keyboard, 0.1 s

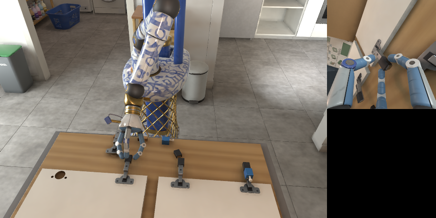R -128 688 596, -6 57 -82, 5 82 56, 36, tips 0 -25 147, 22 13 147, -24 14 147. Base. Camera 1549, 0 62 78, 100 0 0

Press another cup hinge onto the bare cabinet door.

> a4 r10 w6 i1 x11
